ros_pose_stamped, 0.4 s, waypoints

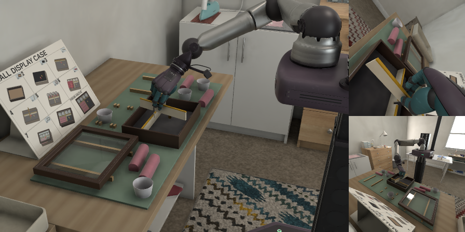R 560 6 895, 38 2 -93, 16 98 8, 0, tips 15 39 124, 23 53 125, 5 53 125, -10 43 56, -22 42 51. Base. Camera 55 1248 1599, 30 -82 -49, -94 -34 0
pose: {position: {x: 0.5602, y: 0.0061, z: 0.8954}, orientation: {x: 0.087, y: 0.978, z: 0.025, w: 0.190}}
gripper: {position: 0.0000}
thumb: {thumb_x: 0.0145, thumb_y: 0.0394, thumb_z: 0.1237}
index: {index_x: 0.0234, index_y: 0.0534, index_z: 0.1252}
middle: {middle_x: 0.0055, middle_y: 0.0533, middle_z: 0.1251}
ring: {ring_x: -0.0102, ring_y: 0.0430, ring_z: 0.0561}
little: {little_x: -0.0219, little_y: 0.0417, little_z: 0.0510}
base: {forward: 0.0000, left: 0.0000, turn_left: 0.000}

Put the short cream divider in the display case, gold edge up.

pose: {position: {x: 0.5618, y: 0.0051, z: 0.8849}, orientation: {x: 0.063, y: 0.980, z: 0.039, w: 0.185}}
thumb: {thumb_x: 0.0177, thumb_y: 0.0674, thumb_z: 0.1107}
index: {index_x: 0.0205, index_y: 0.0387, index_z: 0.1184}
middle: {middle_x: 0.0049, middle_y: 0.0385, middle_z: 0.1163}
ring: {ring_x: -0.0105, ring_y: 0.0425, ring_z: 0.0558}
little: {little_x: -0.0215, little_y: 0.0417, little_z: 0.0509}
base: {forward: 0.0001, left: 0.0000, turn_left: 0.000}
